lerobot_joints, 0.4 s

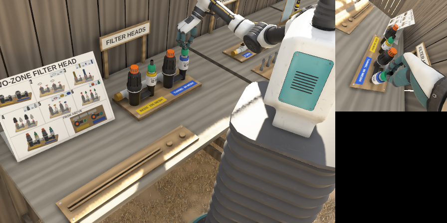R joints 37 38 68 66 -95 -64, 517 -433 207, 0 0 -100, 54 84 0, 6, tips 15 35 124, 24 54 125, 6 57 125, -10 43 56, -22 42 51. Torso joints 460. Base. Camera 9 880 987, 30 -70 -65, -89 -45 6
{"j1.pos": 37.4, "j2.pos": 38.2, "j3.pos": 67.7, "j4.pos": 66.3, "j5.pos": -94.6, "j6.pos": -64.4, "grip.pos": 6, "thumb_x.pos": 15.2, "thumb_y.pos": 34.8, "thumb_z.pos": 124.1, "index_x.pos": 24.2, "index_y.pos": 54.4, "index_z.pos": 125.5, "middle_x.pos": 5.7, "middle_y.pos": 57.4, "middle_z.pos": 125.2, "ring_x.pos": -10.0, "ring_y.pos": 42.9, "ring_z.pos": 55.9, "little_x.pos": -21.9, "little_y.pos": 42.0, "little_z.pos": 50.9, "t1.pos": 460.2, "forward.pos": 0.0, "left.pos": 0.0, "turn_left.pos": 0.0}

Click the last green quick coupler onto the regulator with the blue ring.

{"j1.pos": 37.2, "j2.pos": 37.8, "j3.pos": 66.7, "j4.pos": 65.9, "j5.pos": -93.9, "j6.pos": -65.4, "grip.pos": 0, "thumb_x.pos": 17.3, "thumb_y.pos": 49.1, "thumb_z.pos": 119.5, "index_x.pos": 22.1, "index_y.pos": 46.7, "index_z.pos": 122.4, "middle_x.pos": 5.5, "middle_y.pos": 49.8, "middle_z.pos": 122.0, "ring_x.pos": -10.4, "ring_y.pos": 42.3, "ring_z.pos": 56.2, "little_x.pos": -21.3, "little_y.pos": 41.2, "little_z.pos": 51.1, "t1.pos": 460.2, "forward.pos": 0.0, "left.pos": -0.1, "turn_left.pos": 0.0}
